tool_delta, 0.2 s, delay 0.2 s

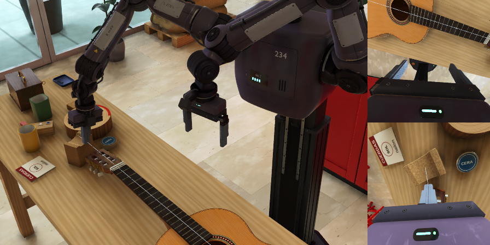R -401 966 1327, -13 99 -11, 76 17 63, 0. L 20 748 1031, 0 100 0, -77 0 64, 110. Base. Camera 1853, -3 56 82, 100 5 0

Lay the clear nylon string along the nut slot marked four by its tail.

R500500500500500500519 L500500500500500500500 B500500500
